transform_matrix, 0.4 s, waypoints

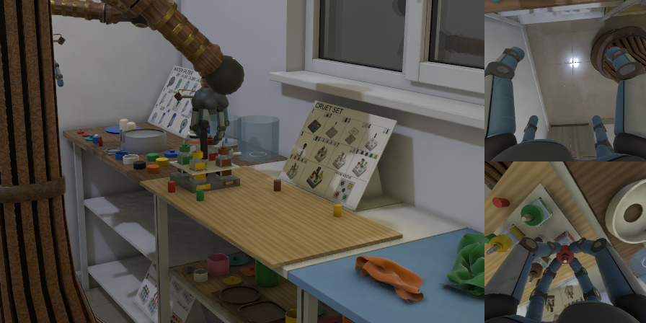R 551 89 149, 0 0 -100, 99 13 0, 29, tips 0 -25 178, 24 0 177, 0 24 177, -24 1 177. L 111 655 309, 0 0 -100, 66 -75 0, 195, tips 0 110 179, 110 0 179, 0 -110 179, -110 0 179. Base. Camera -548 -2062 698, 48 84 -25, 87 -49 0
right matrix: -0.134 0.991 0.000 0.551 0.991 0.134 -0.001 0.089 -0.001 0.000 -1.000 0.149; gripper: 0.029; thumb: 0.000 -0.025 0.178; index: 0.024 0.000 0.177; middle: 0.000 0.024 0.177; ring: -0.024 0.001 0.177
left matrix: 0.752 0.659 -0.001 0.111 0.659 -0.752 0.004 0.655 0.002 -0.004 -1.000 0.309; gripper: 0.195; thumb: 0.000 0.110 0.179; index: 0.110 0.000 0.179; middle: 0.000 -0.110 0.179; ring: -0.110 0.000 0.179
base: 0.000 0.000 0.000

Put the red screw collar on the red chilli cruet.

right matrix: -0.134 0.991 0.000 0.551 0.991 0.134 -0.001 0.089 -0.001 0.000 -1.000 0.141; gripper: 0.014; thumb: 0.000 -0.018 0.174; index: 0.013 -0.001 0.172; middle: 0.000 0.013 0.172; ring: -0.013 0.000 0.172
left matrix: 0.760 0.650 -0.001 0.111 0.650 -0.760 0.004 0.654 0.002 -0.003 -1.000 0.310
base: 0.000 0.000 -0.001
